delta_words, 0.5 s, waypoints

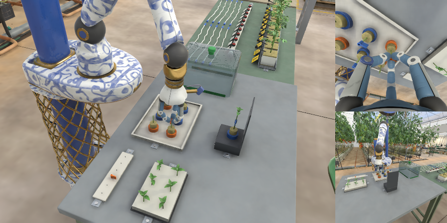R 32 635 709, -1 100 0, -35 -1 -94, 3, tips 0 -9 146, 7 5 146, -9 5 146. Base. Camera 719, 2 65 76, 100 -3 0

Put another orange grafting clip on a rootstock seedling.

R up 6 near 1 close 3t500503498i493497497m506497497 B500500500
